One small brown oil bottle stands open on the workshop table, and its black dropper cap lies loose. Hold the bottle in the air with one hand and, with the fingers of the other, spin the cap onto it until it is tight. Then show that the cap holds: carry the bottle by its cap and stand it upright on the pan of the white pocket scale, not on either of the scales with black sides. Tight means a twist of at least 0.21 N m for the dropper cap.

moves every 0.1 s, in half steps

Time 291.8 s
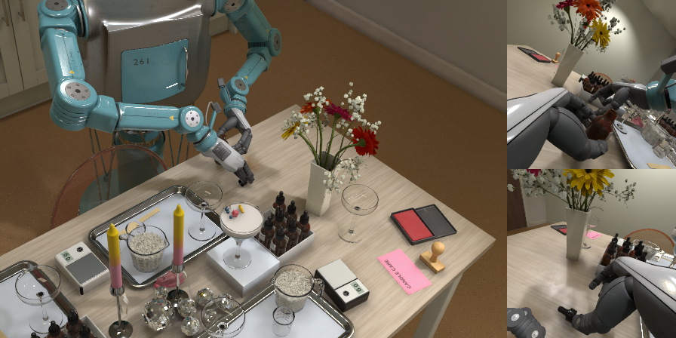C542 R517795574535588532568500427034t515513624i516580625m506544575e416733553 L504792596446527420417500556031t515478624i521432625m504432625e532779716

R500504519 L500498512e497494514
L499500503e498498504
R500500500
hold
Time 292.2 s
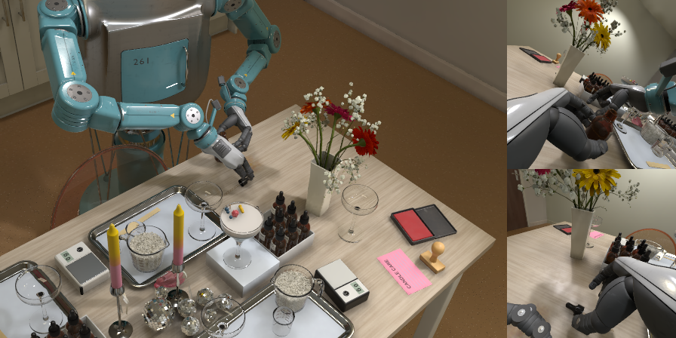C542 R517795576535588532568500427034t515513624i516580625m506544575e416734554 L504792597446526420417500556031t515478624i521432625m504432625e532778717

hold
hold
R503516501501498502500t500505500i500495500
R505534504
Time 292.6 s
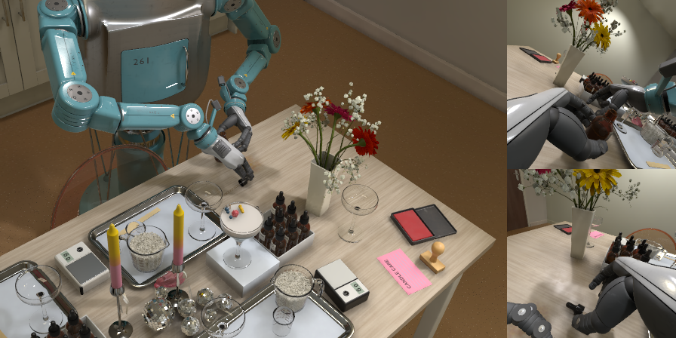C542 R517796576535588533569500427033t515514624i516579625m506544575e417735554 L504792597446526420417500556031t515478624i521432625m504432625e532778717

R506544506t500505500i500495500
R506542506t500504500i500495500
R505536504t500504500e508520509
R504526502t500504500i500496500
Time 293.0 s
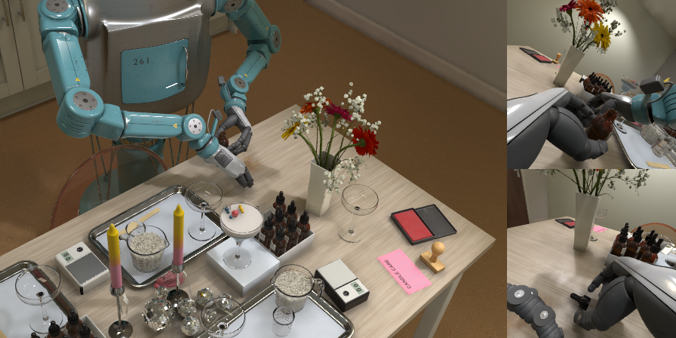C542 R518805577534588533569501428024t515520625i516573625m506544575e418740556 L504792597446526420417500556031t515478624i521432625m504432625e532778717

R501514502t500504500i500496500
Rt499504500i499496500
R500500500t499505500i499496500
Rt500505500i500495500
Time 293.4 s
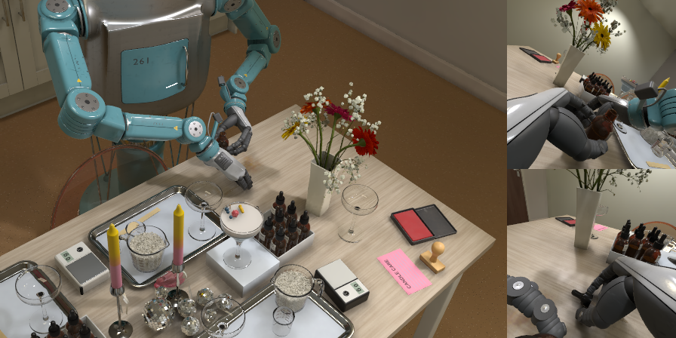C542 R518807578534588533569500428017t515524625i515568625m506544575e419741557 L504792597446526420417500556031t515478624i521432625m504432625e532778717

Rt500505500i500495500
Rt500505500i500495500
Rt500505500i500495500
Rt500501500i500498500
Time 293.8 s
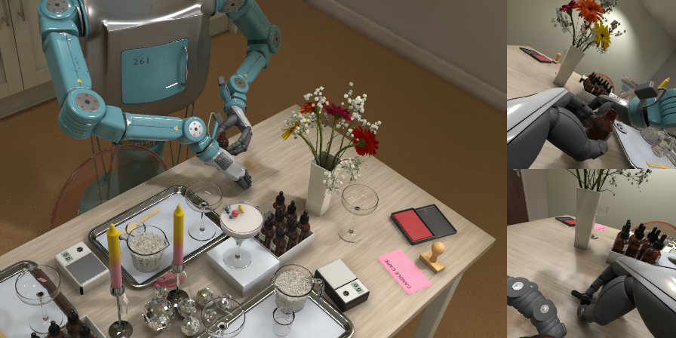C542 R518807578534588533569500428010t515529625i515564626m506544575e419741557 L504792597446526420417500556031t515478624i521432625m504432625e532778717

Rt500506498i501493498m500500498
Rt501513496i502487495m500500497
Rt502517494i503483494m500500497
Ri503485495m500500497
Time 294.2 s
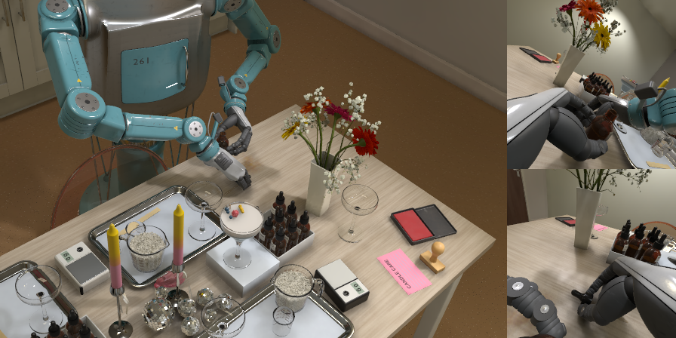C542 R518807578534588533569500428007t515530624i516561625m506544572e419741557 L504792597446526420417500556031t515478624i521432625m504432625e532778717

Rt502517495i503484495m500500497
R500486500m500500497
R500460500m500500497
R498430497506502494500e485462483 L499498498
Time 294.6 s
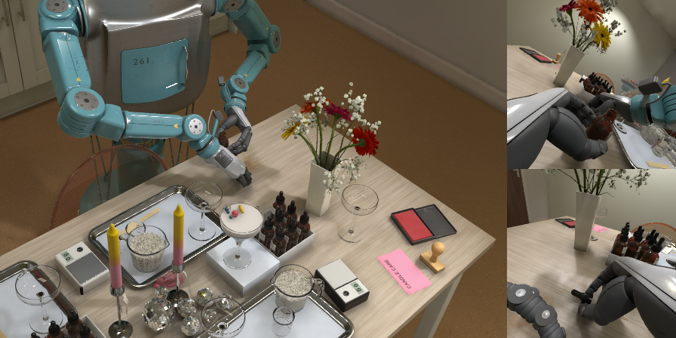C542 R518803578534588533569500428007t515531624i517562625m506544568e419739556 L504792597446526420417500556031t515478624i521432625m504432625e532778717

R493410493512504485500m500500497e465460477 L498494492499504503500
R487400487520506479500e449466477 L494488483499508505500
R486400485525506475500t502516495m500500497 L492482475498510508500
R485402483528506473500 L488478470496512509500
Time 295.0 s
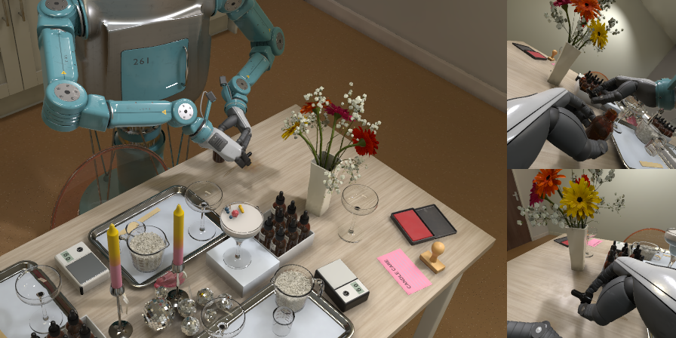C542 R517783576547577542566501425007t515531624i517562625m506544565e409732552 L503790594441523422420498560031t515478624i521432625m504432625e535778713

R485404483528506473500m500501498 L487476468496514509500
R485404483528508473500e447488490 L488476465497514511500
R486404485528508473500e451490493 L489476467497514511500
R484410486528508473500e453498496 L489476467497514511500
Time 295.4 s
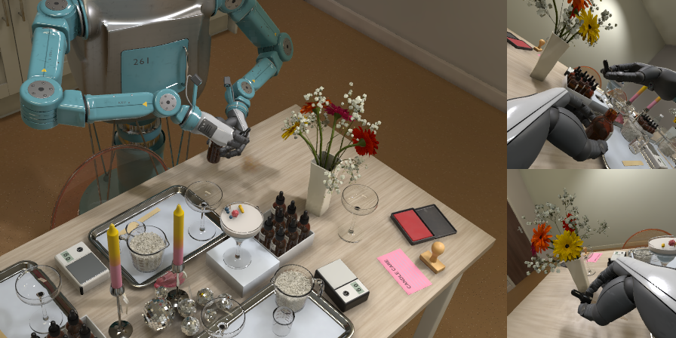C542 R514761573563557553562504422007t515531624i517562625m506545563e398730549 L500785587432516428427493568031t515478624i521432625m504432625e542778704

R483418487528508473500 L488476465496514509500
R481430488528508473500 L486476466496514509500
R478444490528506473500 L487476468497514511500
R473460493528506473500 L489478467499512510500
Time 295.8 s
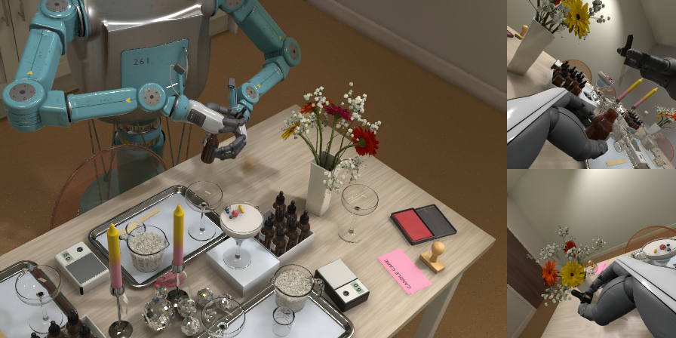C542 R510745571575532558559508420007t515531624i517562625m506545563e389734550 L497779580424509435435489575031t515478624i521432625m504432625e547777695

R471476494528508473500 L489478467497512511500
R467488496528510473500 L486476466497514511500t503482496i500511497
R467496499529508475500 L486476466497514511500
R469500500526508477500 L488480470496512509500
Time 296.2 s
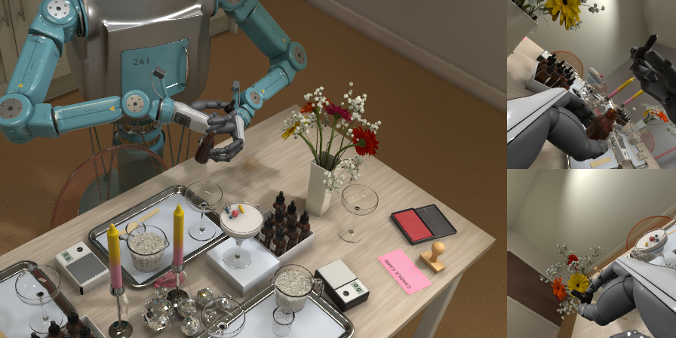C542 R504741570582505557556514418007t515531624i517562625m506545563e380749555 L494774573418502443443486581031t515478624i521432625m504432625e550775685

R476500498521506480500 L493484476497510507500
R486500499513504487500 L496490486
R495500499 L497496495501502502500
hold
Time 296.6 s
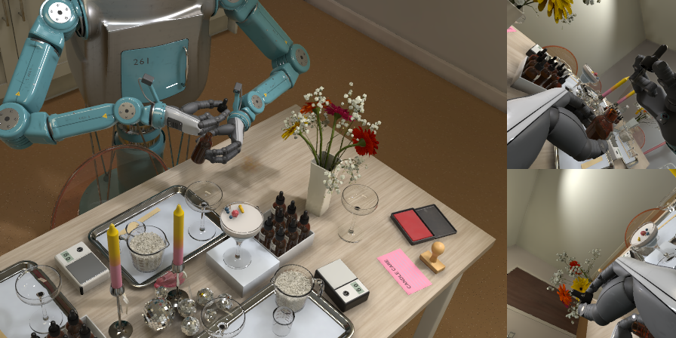C542 R500740569584492554555517418007t515531624i517562625m506545563e377757560 L492772570415499447448485584031t516478624i521432625m504432625e552774680

hold
hold
R499504503505502504500t503516495m500500499 L503496501
R498508504509502506500 L503494501
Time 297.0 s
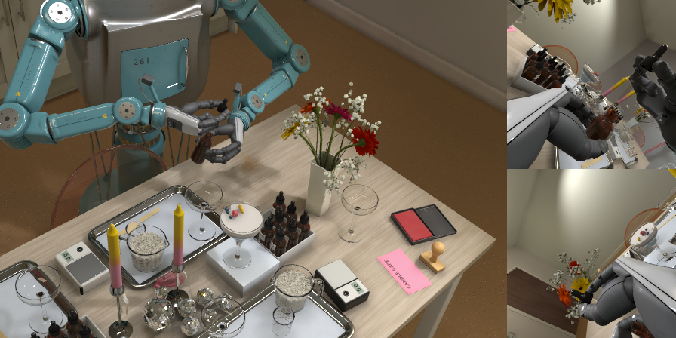C542 R500740569584492554554519418007t516531624i517562625m506545563e377758560 L492772570415499447448485584031t516478624i521432625m504432625e552773680

R495514503508502505500 L504490500
R493520500 L504486500
R493524500 L504482500
R493528500e487504506 L504480500
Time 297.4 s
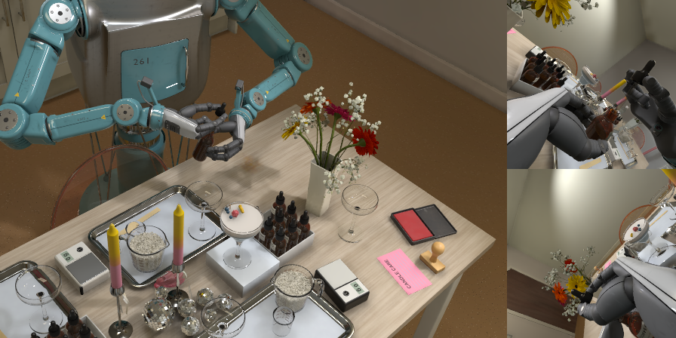C542 R499744570585492553553523418007t516531624i517562625m506545562e375759562 L493769570415499447448485584031t516478624i521432625m504432625e554772680

R491528501e485506507 L507478500
R491528501 L507478500
R493524500 L505482501
R495516499 L503488501t501482496
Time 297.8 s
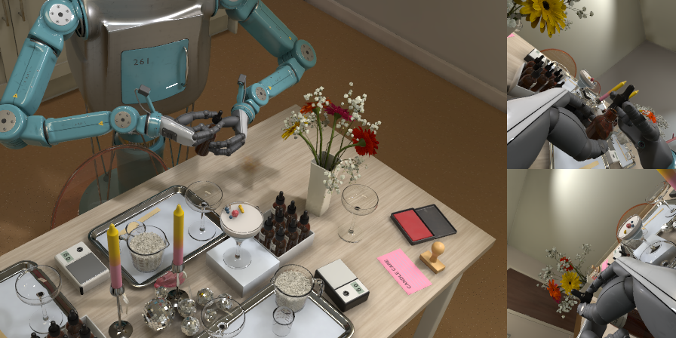C542 R498750570585492553553523418007t516531624i517562625m506545562e373761564 L495765570415499447448485584031t516478624i521432625m504432625e556769679

R496508500 L502494499
hold
hold
hold
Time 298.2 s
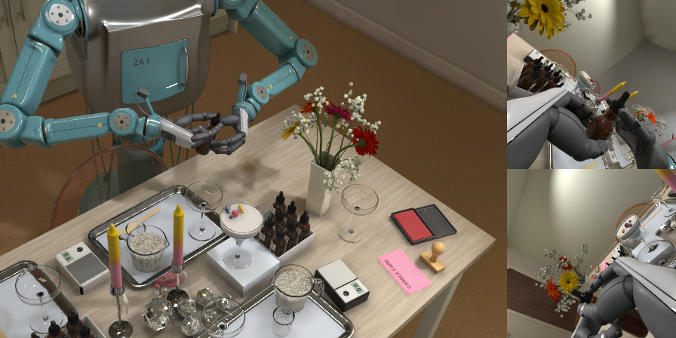C542 R497751570585492553553523418007t516531624i517562625m506545562e372762564 L495764570415499447448485584031t515478624i521432625m504432625e556769679

hold
hold
hold
hold
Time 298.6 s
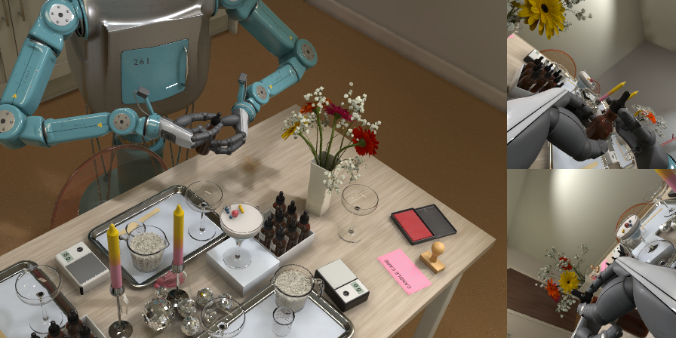C542 R497751570585492553553523418007t516531624i517562625m506545562e372762564 L495764570415499447448485584031t515478624i521432625m504432625e556769679

hold
hold
hold
hold
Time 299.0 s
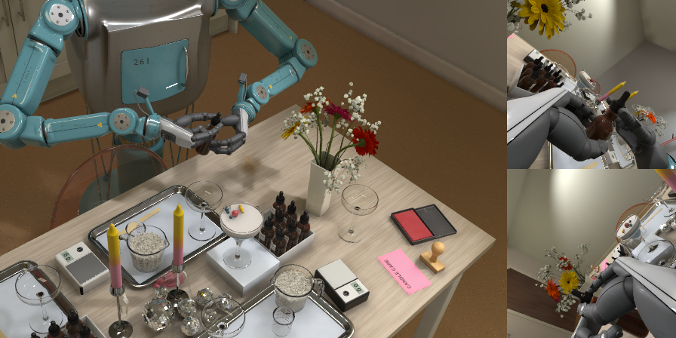C542 R497751570585492553553523418007t516531624i517562625m506545562e372762564 L495764570415499447448485584031t515478624i521432625m504432625e556769679

hold
hold
hold
hold
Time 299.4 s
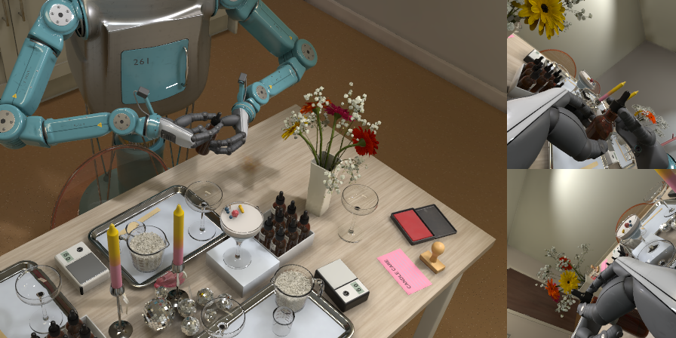C542 R497751570585492553553523418007t516531624i517562625m506545562e372762564 L495764570415499447448485584031t515478624i521432625m504432625e556769679

hold
hold
hold
hold
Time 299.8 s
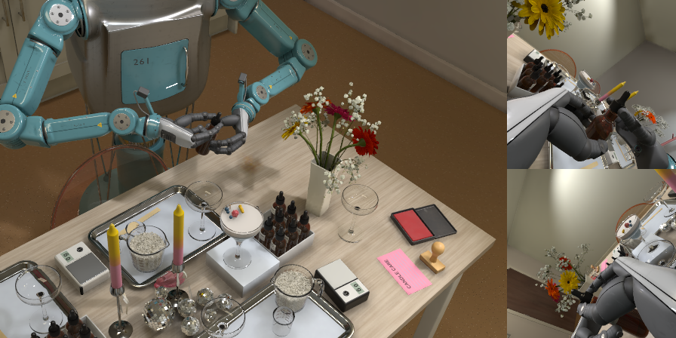C542 R497751570585492553553523418007t516531624i517562625m506545562e372762564 L495764570415499447448485584031t515478624i521432625m504432625e556769679

hold
hold
hold
hold
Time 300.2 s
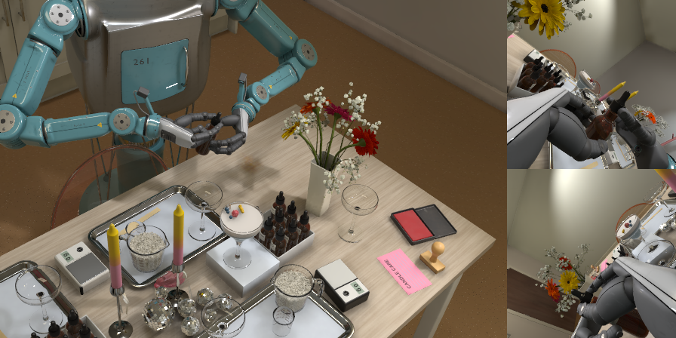C542 R497751570585492553553523418007t516531624i517562625m506545562e372762564 L495764570415499447448485584031t515478624i521432625m504432625e556769679

hold
hold
hold
hold
